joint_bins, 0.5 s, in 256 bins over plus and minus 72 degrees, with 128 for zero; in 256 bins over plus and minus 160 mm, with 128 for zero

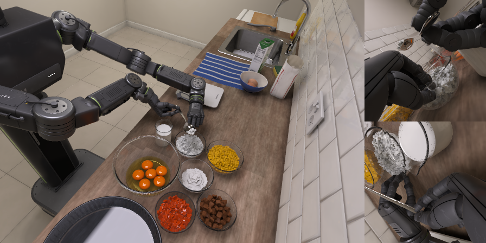R joints 80 -11 -100 76 -158 69 75, 578 214 102, 90 43 8, 16 -16 -98, 0, tips 13 34 105, 21 43 105, 5 43 105, -9 36 47, -18 35 43. L joints 56 29 -39 45 122 -68 -86, 657 181 47, 22 -58 -79, -26 74 -61, 1, tips 13 -33 104, 20 -46 105, 5 -46 105, -9 -36 47, -18 -35 43. Torso joints 743. Camera 798 -341 664, -22 65 -73, 90 42 10

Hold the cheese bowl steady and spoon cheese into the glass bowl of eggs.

135 135 133 142 133 136 125 0 128 128 128 128 128 128 128 128 128 128 128 128 128 128 128 128 128 128 128 128 128 128 0 128 128 128 128 128 128 128 128 128 128 128 128 128 128 128 128
